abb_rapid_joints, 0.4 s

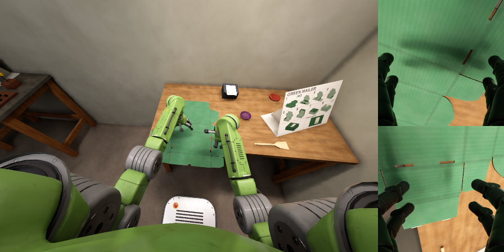R joints -12 -39 84 58 29 -106 45, 491 -136 82, 28 -3 -96, 96 -1 28, 86, tips 18 -51 147, 18 50 147, -18 50 147, -18 -50 147. L joints -11 -6 79 19 36 -108 -25, 550 103 55, 6 -3 -100, -33 94 -5, 126, tips 18 74 146, 18 -74 147, -18 -74 147, -18 74 147. Torso joints 725. Base. Camera 104 6 760, 56 5 -83, 9 -100 0
T_ROB_R: MoveAbsJ [-11.6,-38.8,84.3,58.0,28.7,-106.2,45.3], vmax, fine, tool0;
T_ROB_R: g_MoveTo 85.5;
T_ROB_R: Set_thumb [18.4,-51.2,146.7];
T_ROB_R: Set_index [18.4,50.4,146.9];
T_ROB_R: Set_middle [-18.4,50.4,146.9];
T_ROB_R: Set_ring [-18.4,-50.1,146.9];
T_ROB_L: MoveAbsJ [-10.8,-5.6,78.9,19.2,35.6,-107.6,-25.3], vmax, fine, tool0;
T_ROB_L: g_MoveTo 126.1;
T_ROB_L: Set_thumb [18.3,73.8,146.4];
T_ROB_L: Set_index [18.4,-74.0,146.6];
T_ROB_L: Set_middle [-18.4,-74.0,146.6];
T_ROB_L: Set_ring [-18.4,74.1,146.8];
Set_torso [724.7];
Set_base [0.0,0.0,0.0];

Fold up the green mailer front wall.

T_ROB_R: MoveAbsJ [-19.2,-52.8,87.0,68.5,25.4,-105.1,52.4], vmax, fine, tool0;
T_ROB_R: g_MoveTo 74.4;
T_ROB_R: Set_thumb [18.4,-46.6,146.8];
T_ROB_R: Set_index [18.4,44.4,146.7];
T_ROB_R: Set_middle [-18.4,44.4,146.7];
T_ROB_R: Set_ring [-18.4,-42.9,146.9];
T_ROB_L: MoveAbsJ [-17.9,-8.4,80.5,20.0,36.6,-111.6,-33.6], vmax, fine, tool0;
T_ROB_L: Set_thumb [18.3,74.3,146.4];
T_ROB_L: Set_index [18.4,-74.1,146.5];
T_ROB_L: Set_middle [-18.4,-74.1,146.5];
T_ROB_L: Set_ring [-18.4,74.0,146.9];
Set_base [0.1,0.1,0.0];
